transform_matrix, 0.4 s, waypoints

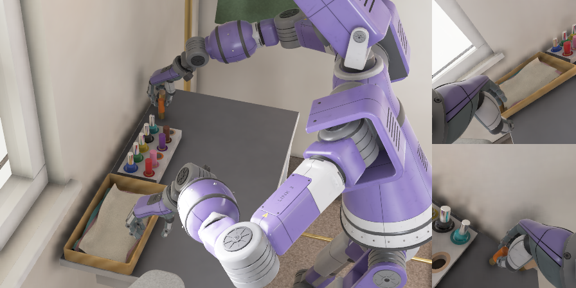R 608 -360 60, 0 0 -100, 100 0 0, 13, tips 15 33 124, 24 62 125, 7 60 125, -10 40 61. L 441 215 118, 1 0 -100, -100 0 -1, 42, tips 15 -18 124, 21 -75 125, 4 -75 125, -12 -76 122. Base. Camera 66 1254 1281, 17 -76 -63, -97 -25 4
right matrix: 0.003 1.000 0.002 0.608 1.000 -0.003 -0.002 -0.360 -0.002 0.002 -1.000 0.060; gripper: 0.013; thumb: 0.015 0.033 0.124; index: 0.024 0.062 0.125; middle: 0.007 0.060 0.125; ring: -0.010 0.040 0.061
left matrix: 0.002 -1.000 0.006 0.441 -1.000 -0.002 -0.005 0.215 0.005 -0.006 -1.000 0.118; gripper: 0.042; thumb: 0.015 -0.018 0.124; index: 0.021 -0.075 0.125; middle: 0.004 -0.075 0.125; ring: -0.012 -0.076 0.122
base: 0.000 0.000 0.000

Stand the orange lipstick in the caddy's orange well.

right matrix: 0.003 1.000 0.004 0.608 1.000 -0.003 -0.003 -0.360 -0.003 0.004 -1.000 0.066; gripper: 0.000; thumb: 0.016 0.042 0.122; index: 0.023 0.057 0.124; middle: 0.006 0.056 0.123; ring: -0.010 0.041 0.058
left thumb: 0.015 -0.018 0.125; index: 0.021 -0.075 0.126; ring: -0.012 -0.075 0.122
